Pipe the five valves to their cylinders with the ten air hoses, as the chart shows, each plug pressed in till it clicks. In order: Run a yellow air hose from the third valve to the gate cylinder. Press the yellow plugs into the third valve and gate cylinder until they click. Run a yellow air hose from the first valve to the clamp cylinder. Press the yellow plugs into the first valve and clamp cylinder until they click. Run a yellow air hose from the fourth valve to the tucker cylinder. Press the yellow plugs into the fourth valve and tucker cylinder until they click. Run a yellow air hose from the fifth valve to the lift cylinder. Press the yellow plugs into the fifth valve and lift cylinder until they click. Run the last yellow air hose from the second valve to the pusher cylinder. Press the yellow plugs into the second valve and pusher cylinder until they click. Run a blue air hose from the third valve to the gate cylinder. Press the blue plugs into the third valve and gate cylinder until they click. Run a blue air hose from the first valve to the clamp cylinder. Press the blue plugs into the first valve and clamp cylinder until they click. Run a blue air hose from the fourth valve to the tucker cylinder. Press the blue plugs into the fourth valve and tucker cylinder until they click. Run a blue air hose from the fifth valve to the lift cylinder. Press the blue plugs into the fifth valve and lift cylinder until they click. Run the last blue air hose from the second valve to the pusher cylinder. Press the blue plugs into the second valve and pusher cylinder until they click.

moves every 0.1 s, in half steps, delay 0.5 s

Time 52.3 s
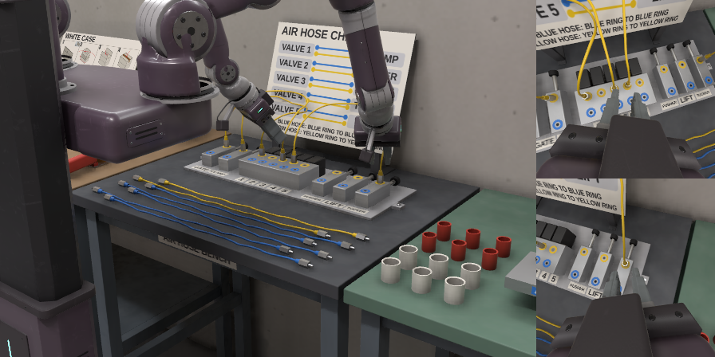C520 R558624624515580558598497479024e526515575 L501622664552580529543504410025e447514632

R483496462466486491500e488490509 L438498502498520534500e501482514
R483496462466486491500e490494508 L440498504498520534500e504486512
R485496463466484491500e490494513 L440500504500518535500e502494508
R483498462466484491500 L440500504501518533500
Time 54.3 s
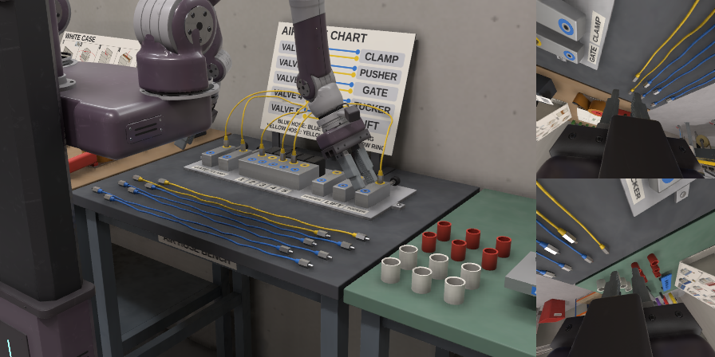C520 R546626586543585468578483560024e508509589 L442625666457586528459509409025e446510635

R491530480486490496500 L465532500503508514500
R491524483494494499500 L472524500503502507500
Re511514521 L487510499
R497500498498500499500
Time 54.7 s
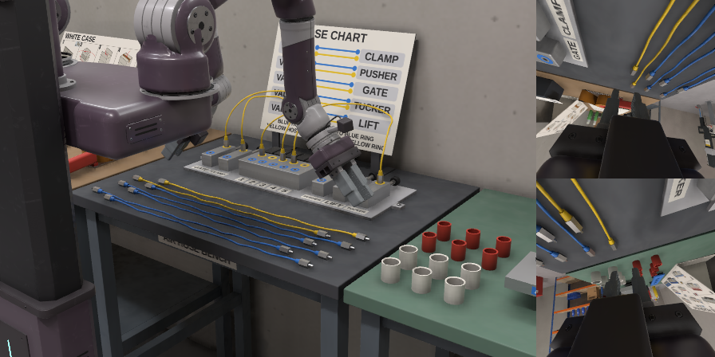C520 R544633581553574459566494575024e506520594 L434632667446575539444503417025e450521634

Re514498520
R498498499
R500512500502502501496 L500512500500502500496
R501536503502508501500 L502536504
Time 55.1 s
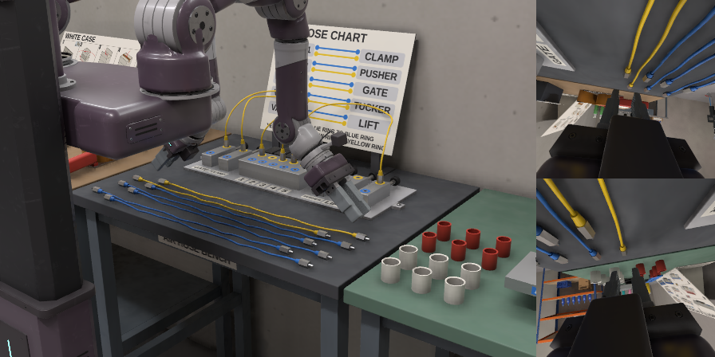C520 R543639578558569456561500579024e504530596 L428638667441568544440500420025e451531633

R501546503500508500500 L502546504
R501540503500504500500 L501538503
R497526501 L498524499
R497510498 L498512496
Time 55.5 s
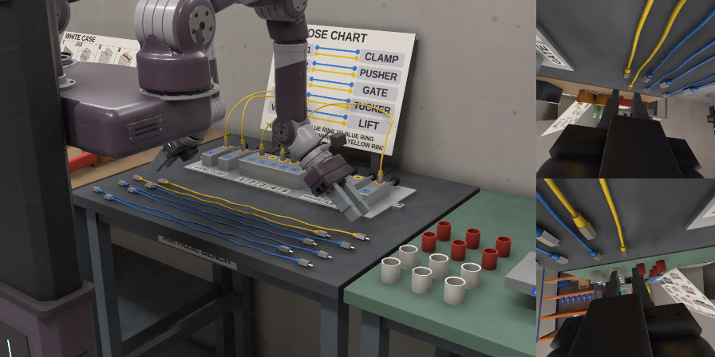C520 R543639578558568455561500579023e504531597 L428638667442568544440500420025e451531633

R497502498 L498504496
hold
hold
R500498500500500500480 L498500499500500500480
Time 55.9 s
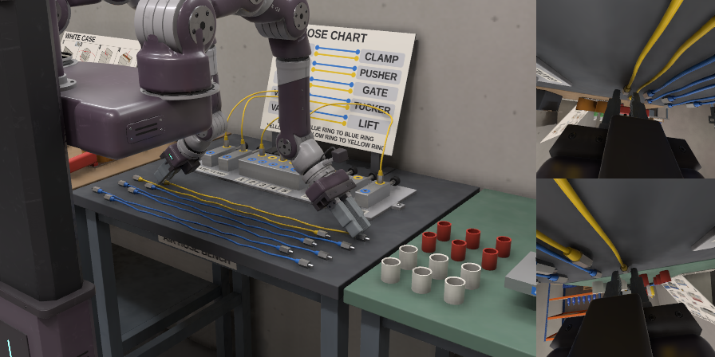C520 R543648578555568453565500576020e504539597 L429647668441568544440500420021e451540634

hold
hold
hold
R497494501 L500496500
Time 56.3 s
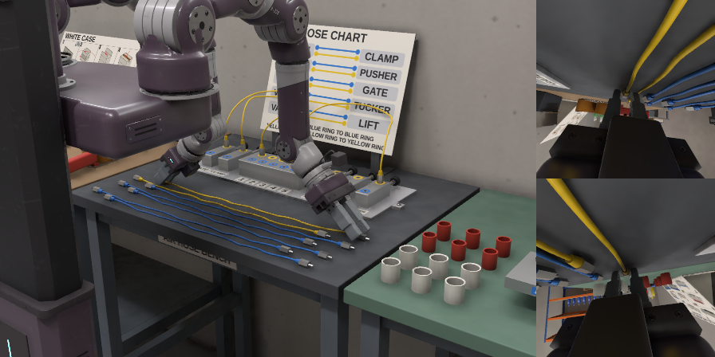C520 R543649578556569453565500576020e504541597 L429648668442568544439500420020e451541633

R496474502 L501478498499500497500
R495452501504502500500 L505456496498498496500
R495432501512508503500 L510438492496492491500
R496426502519512507500 L515430490494486483500
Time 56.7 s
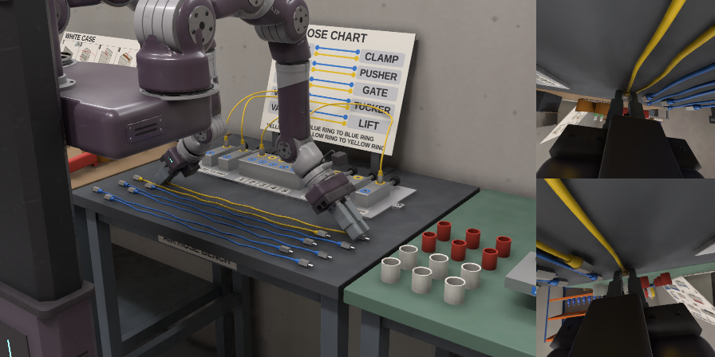C520 R543649578555569453565500576014e504541597 L429648667441568544439500420014e451541633

R501434505526514511500 L521436492491482476500
R505446508531516511500 L526448492489480475500
R507456509532518512500 L527458493490478473500
R508462507532518512500 L530464492491478472500
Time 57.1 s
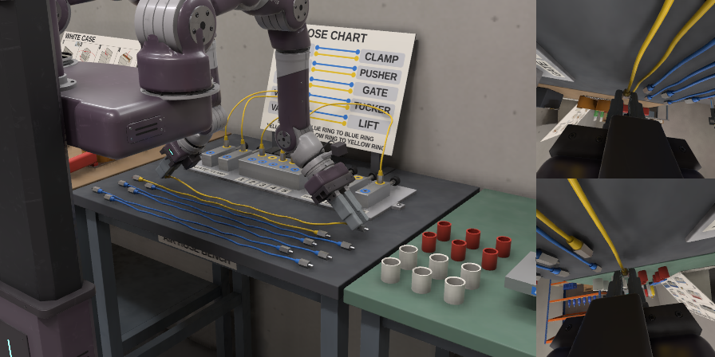C520 R542643579555570454565498576014e504535597 L430642667443570543440500420014e451536633

R509466505532516512500 L530466492492476470500
R506466506532516512500 L528466491494476471500
R505468508532516512500 L528468491495476469500
R507470509532516512500 L530470492495476469500
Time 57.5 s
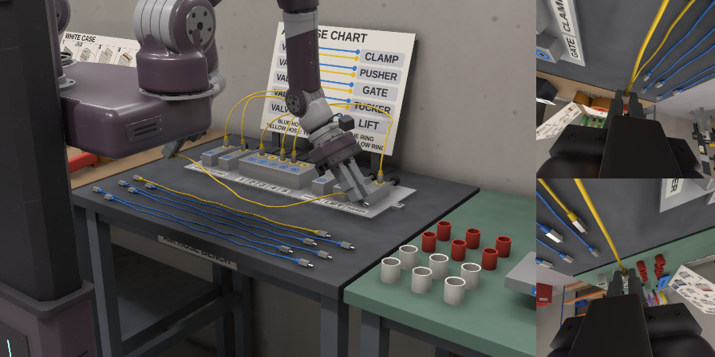C520 R543628581543584467575488565014e508512589 L436628665453583530454506412014e447515635

R506472510532518512500 L531470491495476469500
R504472512532518512500 L534472490496478467500
R502474513533516511500 L537474489497478466500
R501476514532514510500 L539476489498478468500
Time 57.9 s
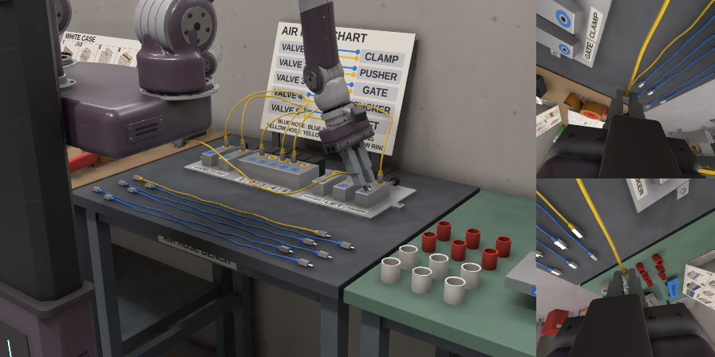C520 R545622583533593481583482553014e510503581 L442622664466592521469510406014e443506636

R499478518531514511500 L542476488498478468500
R499480521531516511500 L545478487499478467500
R500484523531516511500 L548482487502478466500
R499484525531514511500 L549484485502478466500
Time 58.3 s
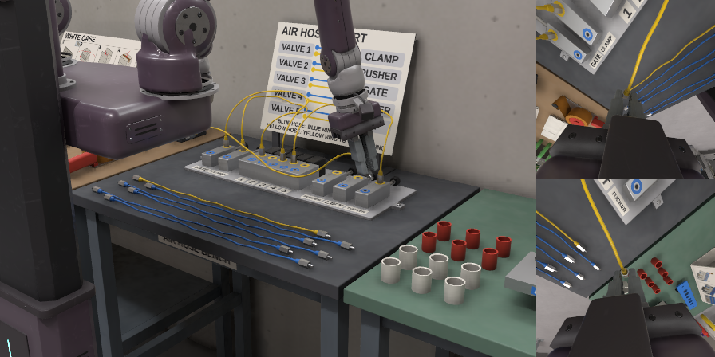C520 R546616586523597500591479537014e513495573 L449617662486598515488513402014e438497636

R497484524531514511500 L547484484502480466500
R495486525531514511500 L547486484502480466500
R494488526530514509500 L547486484502480466500
R496488530530514509500 L550488486503480464500
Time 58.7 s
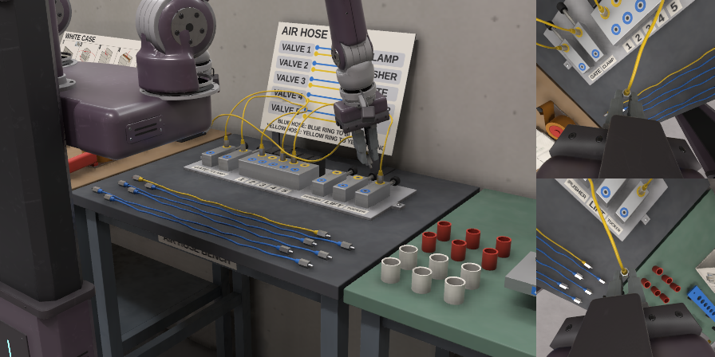C520 R547612590516597521596480521014e516491566 L459612659506599515508514401014e435492634

R494490541527514509500 L556492489503482467500
R492496556527512509500 L566494491505484468500
R491502581525512508500 L585500495504486470500
R489506601521510508500 L597508497503488472500
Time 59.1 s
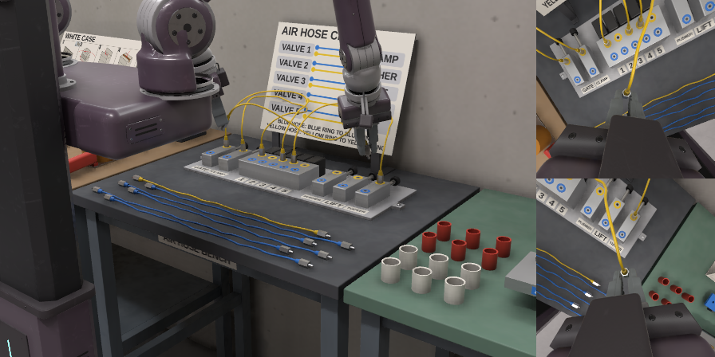C520 R546609596511591540599485506014e518490562 L470609656527594519526512404014e432492628

R489510612519510507500 L603512499503488472500
R489516612519510507500 L601516502504488474500
R499532599514506504500 L588532513503492483500
R511550583507502500500 L573548523
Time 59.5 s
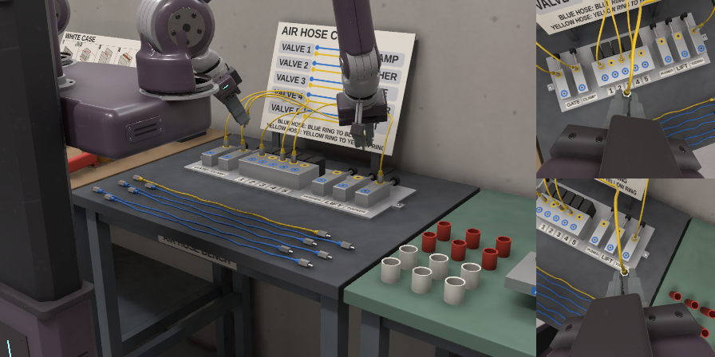C520 R545607607510582556599492493014e520493563 L484608654546585527541507409014e431496623

R515562560 L552560526500500496500
R515566537 L532560524
R509560520 L514552515
R501552505 L503540507
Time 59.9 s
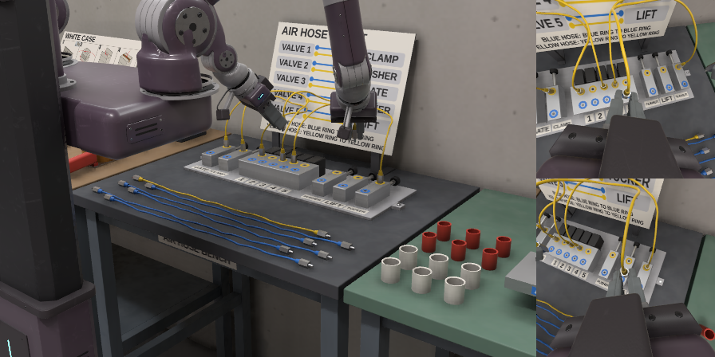C520 R544611630510574566599500485014e518502575 L506612655557575533550501413014e441506621

R497542501 L497532501
R498532499 L497524501
R497518501 L497512501
hold
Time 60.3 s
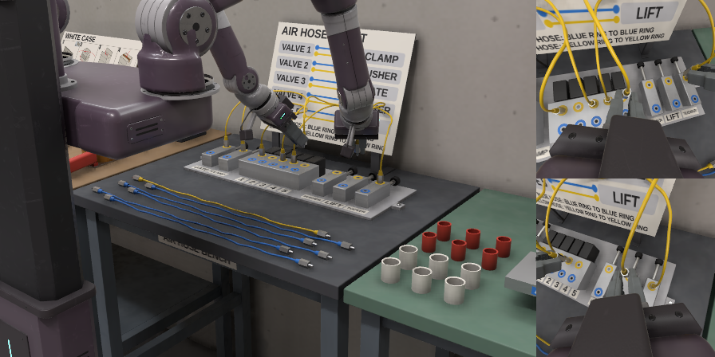C520 R547625642510573567599500485014e519517583 L517625661559574534550500413014e448523624

hold
L498498499
hold
hold
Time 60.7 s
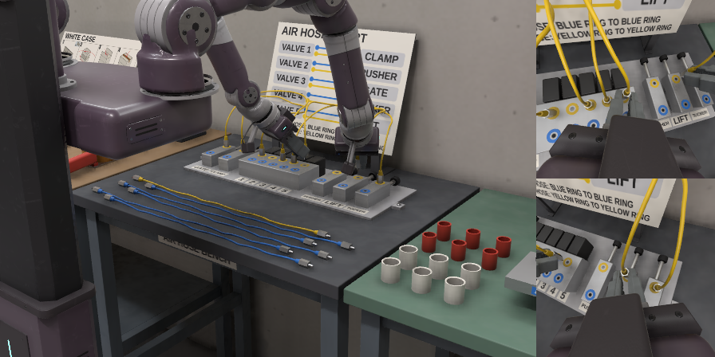C520 R548634643511573568599500485014e520527585 L517631662559573534550500413014e450530625

R498500499
R498502499
hold
hold
hold
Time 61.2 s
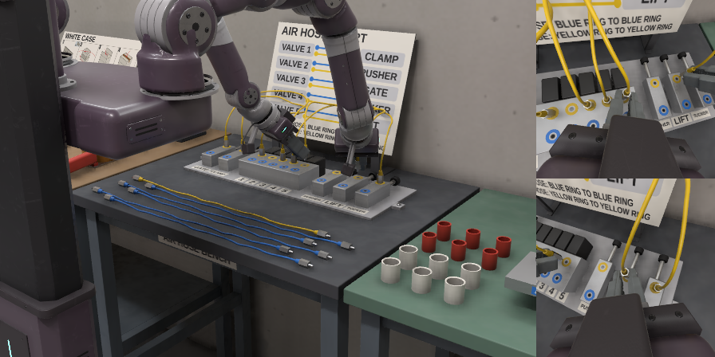C520 R548634643511573567599500485014e520528585 L517632662559573534550500413014e450531625

R498504499502500504500 L496506500504500498500
R498510496504500505500 L494514499507500497500
R498512496 L495514497
R499512497 L498510499501500498500
R497514498 L497512501
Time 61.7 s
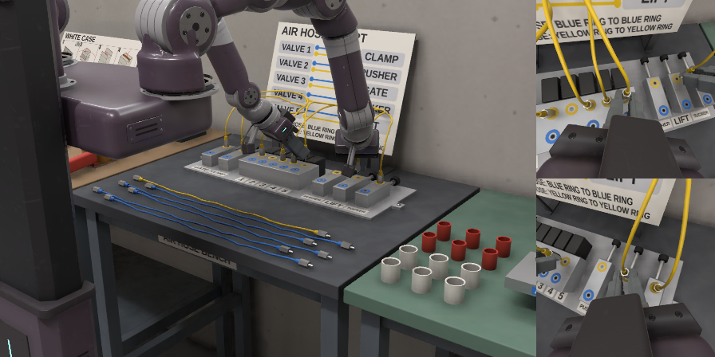C520 R548635643511573567599500485014e520528585 L517632662559573534550500413014e450531625

R497514498 L496516500
R497516498 L496516500
L496514500
R497508498 L496506500
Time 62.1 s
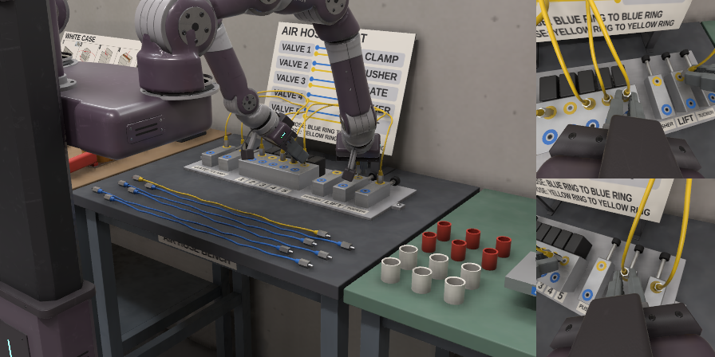C520 R548637642509572569599502485014e521531584 L517634661560572536550502413014e450534624

R498500499 L496500500
hold
hold
hold
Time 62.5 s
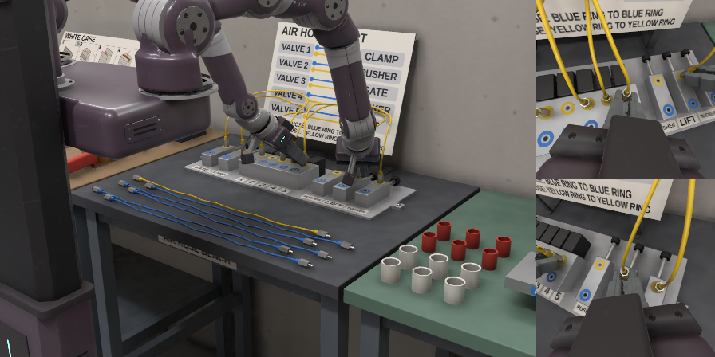C520 R548638642509571570599502485014e522534584 L517636662561570536550501413014e450536625

R498500499500500500510 L496498500500500500510
R498500499500500500507 L496498500500500500507
L498498499
hold
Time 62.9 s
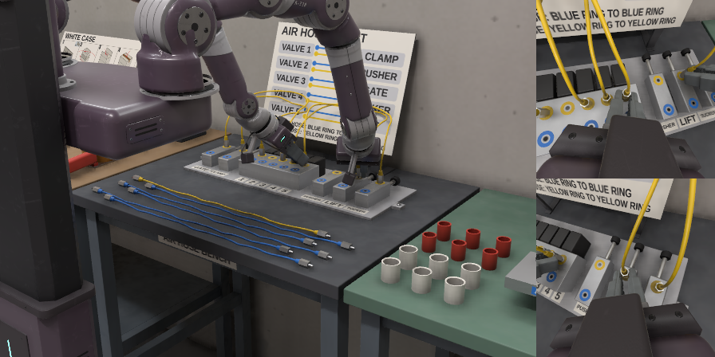C520 R548638642509572569599502485014e522533584 L517636662560571536550501413014e450535625

R496488502 L502490501
R499476513497500501500 L510476506499500502500
R500472519 L515470509498500503500
R501474517 L514472508498500503500
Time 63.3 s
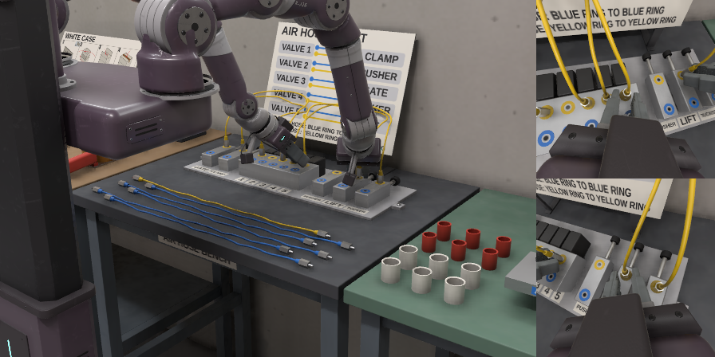C520 R548639642509572569599503485022e522533584 L517636662560571536550501413021e450536625

R498482511 L509480505
R498490503 L502490501
hold
hold
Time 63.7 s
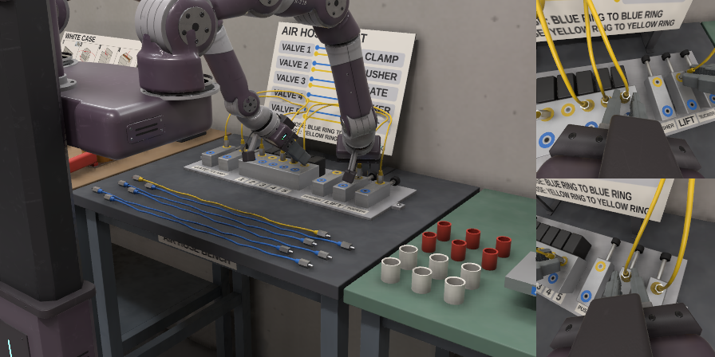C520 R548637644508572568599503485021e521531585 L518634662560572536550501413021e450534625

L497498501
hold
R498498499 L496500500
R499498497500500500480 L497500498500500500480
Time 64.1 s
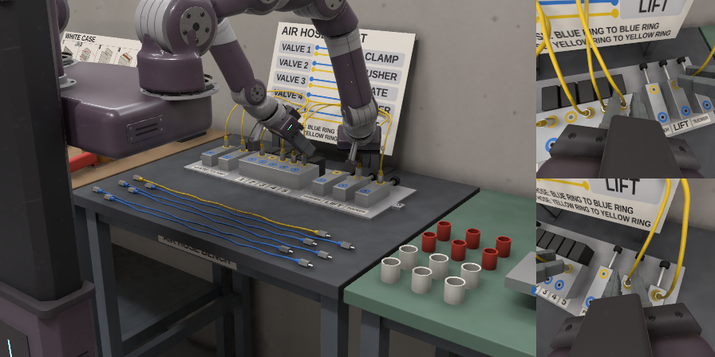C520 R549633646508573568599503485021e520528586 L521630663559573535550501413021e451531625

L497498498
hold
hold
hold
R493500500 L497500501
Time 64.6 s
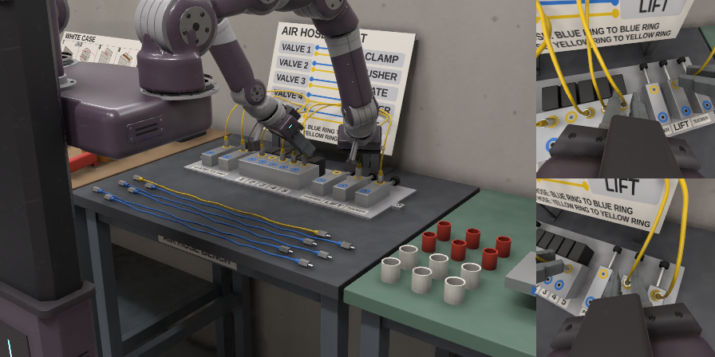C520 R549633646508573568599503485021e520529585 L520630663559573535550501413021e451531625

R491504499 L497504501
R492512498 L496510500
R492520498 L494518499
R492526498 L494524499
R492528498 L494528499
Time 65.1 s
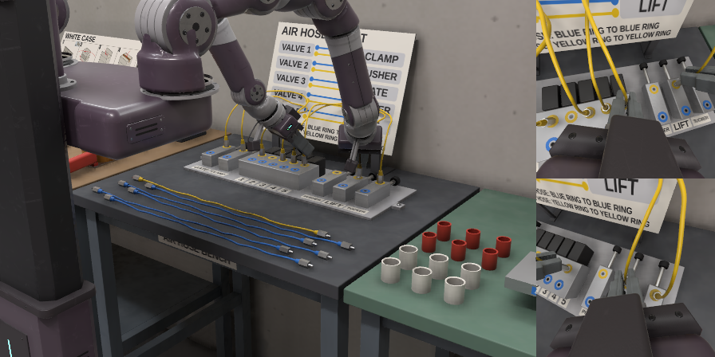C520 R549633646508573568599503485009e521529585 L520630663559573535550501413009e451531625

R494526499 L496528500
hold
R497512498 L497510498
R496502500 L497502498
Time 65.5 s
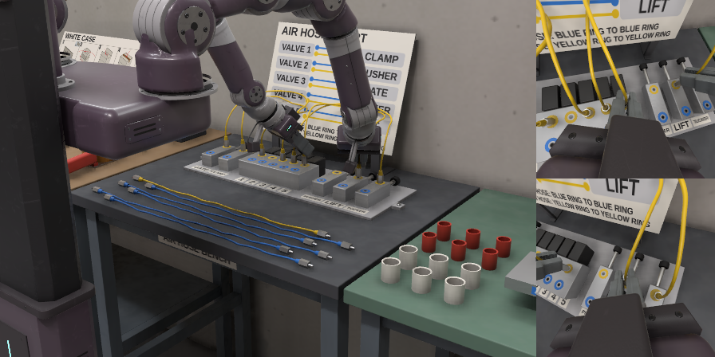C520 R549633646509572569599502485009e521530585 L520630663560572535550501413009e451532625

R496498500 L497496498
R496494500 L498494499
L498492499
hold
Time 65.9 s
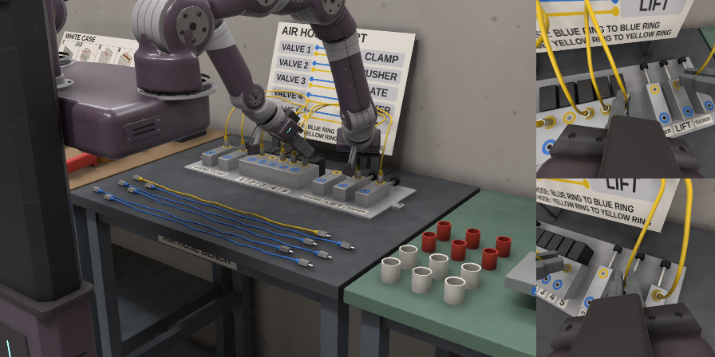C520 R549634646509571569599502485009e521531585 L520632664560571536550501413009e451534625

hold
hold
hold
R497494498
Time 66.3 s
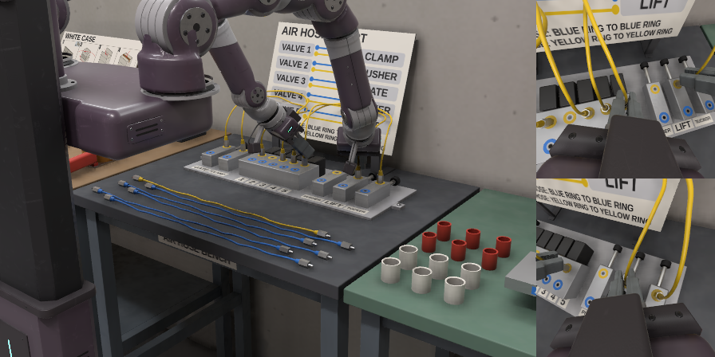C520 R549634646508573568599503485009e520529586 L521632664559573535550501413009e451532625

R495492497 L495492497
hold
hold
R495494497500500500516 L495494497500500500516
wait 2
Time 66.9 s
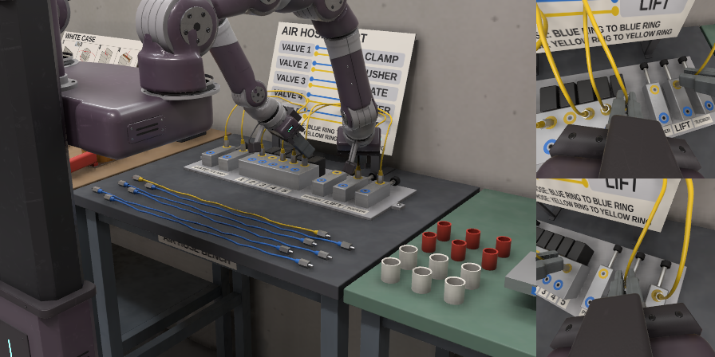C520 R549634646508573568599503485009e520529586 L521631664559573535550501413009e451532625

hold
R498498499 L496498500
R496484484 L482484491
R492466463498500499500e501484491 L464466483500502500500e480460490
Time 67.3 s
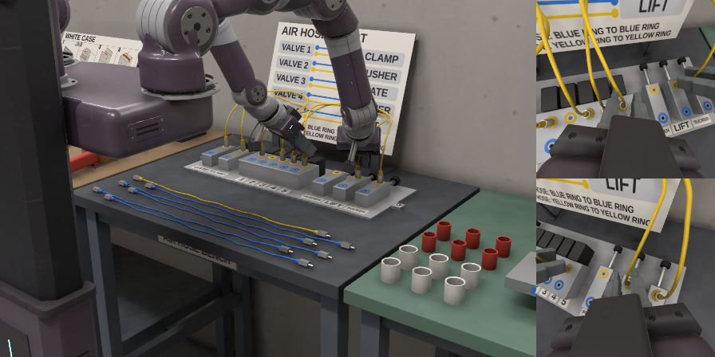C520 R548633646508573568599503485025e520529586 L521630663559573535550501413024e451531625

R488458451493496496500 L451458480502508508500
R485460447485492494500 L443462482501516517500
R484470453479488492500 L441472490503524523500
R485480459475486492500 L440482499503526525500
